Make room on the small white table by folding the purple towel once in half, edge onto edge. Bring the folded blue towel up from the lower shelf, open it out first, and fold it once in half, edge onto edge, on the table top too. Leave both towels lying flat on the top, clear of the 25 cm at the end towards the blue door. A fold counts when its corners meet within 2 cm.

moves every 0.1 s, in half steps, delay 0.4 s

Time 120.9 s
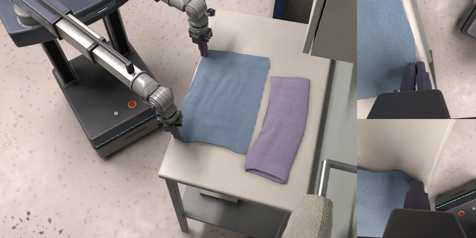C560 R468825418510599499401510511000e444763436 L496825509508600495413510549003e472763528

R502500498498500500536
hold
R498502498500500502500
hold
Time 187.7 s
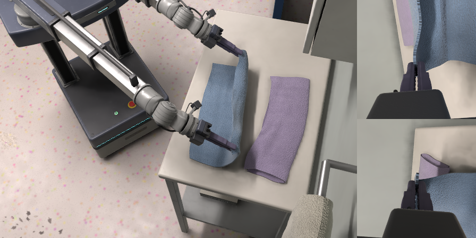C560 R516794389583550473453587516003e447763424 L529798486579556475447583518003e463763520

hold
hold
hold
hold
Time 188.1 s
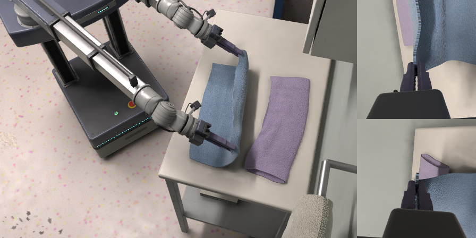C560 R516794389583550474453587516003e447763424 L529798486579556475447583518003e463763520

R498506500501500504500 L496500503500500500500
R494518501503500510500 L492506503501500504500
R484538504505500519500 L486516504501500508500
R473552506508500529500 L481524507504500514500
R457558508511500533500 L473530508507500517500
R445552510511500533500 L467532511507500521500
R439542513508500527500 L467532511505500519500
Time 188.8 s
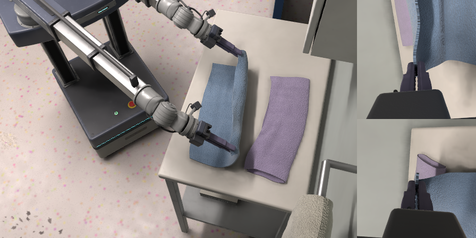C560 R515797389579555474448583517003e448763423 L528799486578558475445582518003e463763521

R444530515507500519500 L469526511505500518500
R457518510504500512500 L479518507504500512500
R471510506503500508500 L484510504503500508500
R486504504
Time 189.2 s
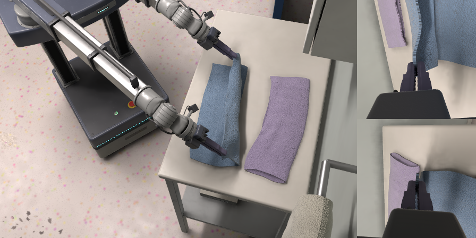C560 R506808391567571478432570522003e447763423 L522805488570568477436574521003e462763521

hold
hold
hold
hold
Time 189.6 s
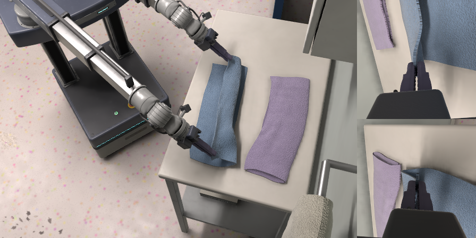C560 R500810393562576480428566523003e444763423 L519808489566572478432570522003e461763521

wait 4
R496502501501500504500 L494500503500500502500
R494508503501500510500 L490502503503500504500
R489518506504500516500 L481508507503498508500
R483524507507500521500 L475512508503498510500
R471530510508500523500 L467520511504500516500
R464528514508500525500 L463526512505500519500
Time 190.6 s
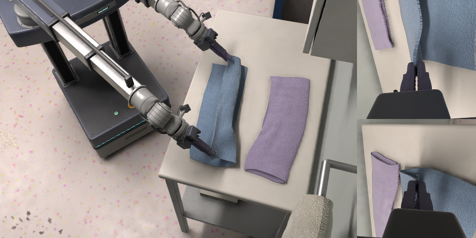C560 R499811393560577481426564524003e444763423 L519808489565573479431569523003e461763521

R456522519507500521500 L464530514508500523500
R452516519504500516500 L469530511508500525500
R454508517504500512500 L477528509508500523500
R460506516 L481522507507500521500
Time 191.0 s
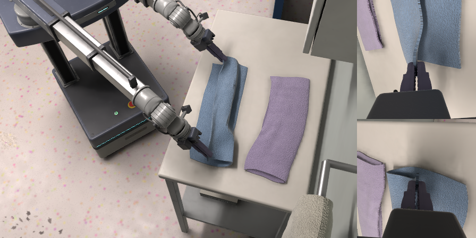C560 R495817395549586484418551526003e447763423 L513812491559579481425562524003e460763522

R471502510 L486516504504500516500
R481500509500500502500 L490510501504500512500
hold
hold
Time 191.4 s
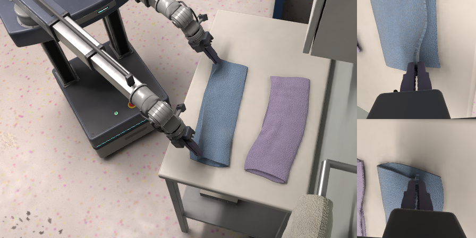C560 R486819398542590487414544528003e443763425 L508818493546588486417548527003e463763521

hold
hold
hold
R498498500500500500521 L500498502500500500521
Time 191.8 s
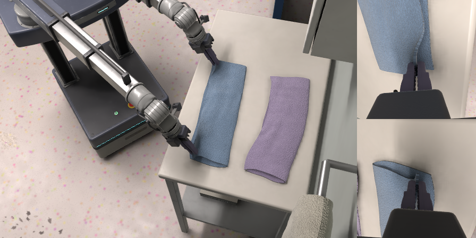C560 R484819399541590487414543528003e441763426 L507819493542590487414544527003e464763520

hold
hold
L498498500
hold
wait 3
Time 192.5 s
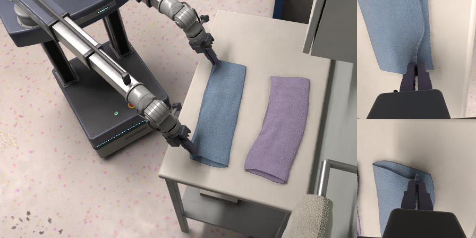C560 R484819399541590487414543528007e441763426 L507819493542590487414544527012e464763520

hold
hold
R490496503500500498500 L488496504500500498500
R479494507499500496500 L477494508497500496500
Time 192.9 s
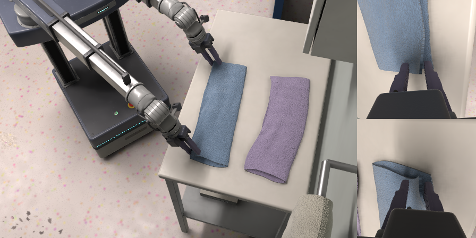C560 R484820399541590487414543528024e441763426 L507819493542590487414544527024e464763520

R458488514497500490500 L457490512497500494500
R440484519496500486500 L448490516497500492500
R432480520496500484500 L450490518
R438480519496500484500 L462494514499500496500
